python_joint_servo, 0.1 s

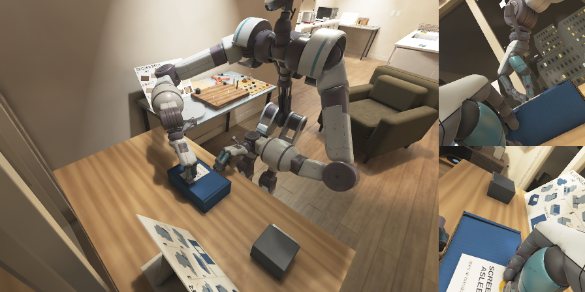R joints 83 39 -76 104 74 -54 -12, 659 2 95, 0 0 -100, 32 95 0, 3, tips 20 46 153, 30 70 154, 6 70 154. L joints 56 38 -97 125 -57 -97 99, 508 34 45, 76 2 -65, -65 -9 -76, 20, tips 22 -37 154, 30 -78 155, 6 -78 154. Torso joints 486. Base. Camera 1031 522 751, -58 -54 -62, -70 71 4
right.servo_j([1.454, 0.686, -1.332, 1.813, 1.296, -0.941, -0.202])
right.gripper.move(0.003)
right.move_thumb(0.020, 0.046, 0.153)
right.move_index(0.030, 0.070, 0.154)
right.move_middle(0.006, 0.070, 0.154)
left.servo_j([0.969, 0.657, -1.698, 2.177, -0.988, -1.701, 1.732])
left.gripper.move(0.020)
left.move_thumb(0.022, -0.037, 0.154)
left.move_index(0.030, -0.078, 0.155)
left.move_middle(0.006, -0.078, 0.154)
torso.move(0.486)
base.move(0.000, 0.000, 0.000)

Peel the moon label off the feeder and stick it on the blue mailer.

right.servo_j([1.450, 0.685, -1.334, 1.808, 1.294, -0.937, -0.206])
right.move_thumb(0.020, 0.047, 0.153)
right.move_index(0.030, 0.070, 0.155)
right.move_middle(0.006, 0.070, 0.155)
left.servo_j([0.970, 0.657, -1.697, 2.178, -0.986, -1.700, 1.732])
left.gripper.move(0.021)
left.move_thumb(0.021, -0.037, 0.154)
left.move_middle(0.005, -0.078, 0.154)
